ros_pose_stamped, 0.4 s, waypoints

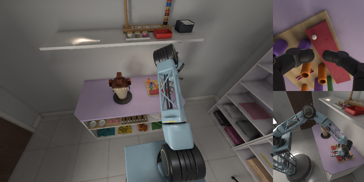R 788 -313 96, 4 7 -100, -87 49 0, 14, tips 0 -20 158, 30 125 157, 0 17 161, -30 125 157. Base. Camera 18 191 938, 66 -10 -74, -15 -99 0
pose: {position: {x: 0.7884, y: -0.3126, z: 0.0959}, orientation: {x: -0.503, y: 0.863, z: 0.019, w: 0.032}}
gripper: {position: 0.0138}
thumb: {thumb_x: 0.0000, thumb_y: -0.0198, thumb_z: 0.1577}
index: {index_x: 0.0303, index_y: 0.1248, index_z: 0.1569}
middle: {middle_x: 0.0000, middle_y: 0.0174, middle_z: 0.1605}
ring: {ring_x: -0.0303, ring_y: 0.1245, ring_z: 0.1570}
base: {forward: 0.0000, left: 0.0000, turn_left: 0.000}

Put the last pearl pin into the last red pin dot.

pose: {position: {x: 0.7924, y: -0.3277, z: 0.0827}, orientation: {x: -0.501, y: 0.866, z: 0.002, w: -0.001}}
gripper: {position: 0.0141}
thumb: {thumb_x: 0.0000, thumb_y: -0.0201, thumb_z: 0.1574}
index: {index_x: 0.0303, index_y: 0.1248, index_z: 0.1570}
middle: {middle_x: 0.0000, middle_y: 0.0173, middle_z: 0.1606}
ring: {ring_x: -0.0303, ring_y: 0.1246, ring_z: 0.1569}
base: {forward: -0.0001, left: 0.0000, turn_left: 0.000}
